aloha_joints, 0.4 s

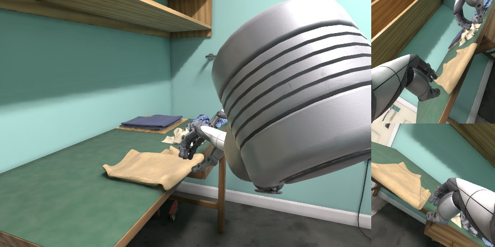R joints 63 58 -82 139 8 -87 98, 580 -135 891, 38 2 -93, 93 5 38, 27, tips 15 29 134, 25 72 135, 6 72 135, -12 73 131. L joints 77 73 -110 139 -23 -64 96, 567 156 911, 63 0 -78, -66 53 -53, 26, tips 15 -29 134, 24 -72 135, 6 -72 135, -11 -73 131. Torso joints 610. Base. Camera 333 721 1171, 40 -88 -25, -91 -41 -1
[1.352, 1.268, -1.916, 2.429, -0.395, -1.109, 1.674, 0.26, 0.015, -0.029, 0.134, 0.024, -0.072, 0.135, 0.006, -0.072, 0.135, -0.011, -0.073, 0.131, 1.101, 1.021, -1.429, 2.431, 0.146, -1.525, 1.712, 0.26, 0.015, 0.029, 0.134, 0.025, 0.072, 0.135, 0.006, 0.072, 0.135, -0.012, 0.073, 0.131, 0.610, 0.000, 0.000, 0.000]

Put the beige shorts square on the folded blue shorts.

[1.350, 1.255, -1.957, 2.462, -0.267, -1.277, 1.976, 0.26, 0.015, -0.029, 0.134, 0.024, -0.072, 0.135, 0.006, -0.072, 0.135, -0.011, -0.073, 0.131, 1.103, 1.022, -1.428, 2.432, 0.149, -1.526, 1.712, 0.26, 0.015, 0.029, 0.134, 0.025, 0.072, 0.135, 0.006, 0.073, 0.135, -0.011, 0.072, 0.131, 0.609, 0.000, 0.000, 0.000]
